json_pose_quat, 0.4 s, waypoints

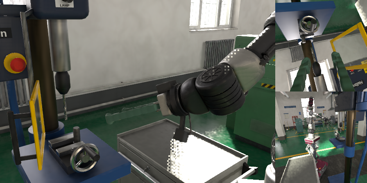R 539 122 1371, 83 -38 -40, 45 89 9, 50. Camera 419 688 1612, 13 -95 -30, -99 -13 0
{"arm": {"position": [0.539, 0.122, 1.371], "rotation": [0.538, 0.218, 0.809, -0.090], "gripper": 0.050}}

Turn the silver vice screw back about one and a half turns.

{"arm": {"position": [0.578, 0.124, 1.243], "rotation": [0.625, 0.246, 0.692, -0.264]}}
